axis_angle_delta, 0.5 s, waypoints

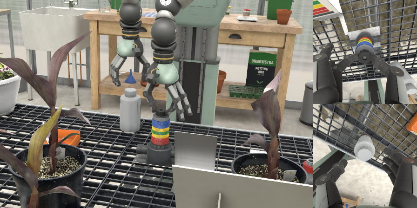R 353 -165 944, -1 0 -100, 59 -81 -1, 86, tips 0 -52 145, 23 51 147, 0 51 147, -23 51 147. L 552 -6 921, 0 0 -100, -24 -97 -1, 26, tips 0 22 145, 23 -78 145, 0 -21 146, -23 -82 144. Base. Camera 1621 217 1337, -92 -20 -34, -23 97 4

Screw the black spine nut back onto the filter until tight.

right position: 0.0 0.0 0.0; gripper: 8.6; thumb: 0.0 0.0 0.0; index: 0.0 0.0 0.0; middle: 0.0 0.0 0.0; ring: 0.0 -0.1 0.0
left position: 0.0 -0.1 0.2; rotation: 0.00 0.00 -1.00 64.1; gripper: 1.0; thumb: 0.0 -1.5 -0.5; index: 0.0 -0.1 0.0; middle: 0.0 2.2 -0.9; ring: 0.0 0.0 0.0
base: 0.0 0.0 0.0
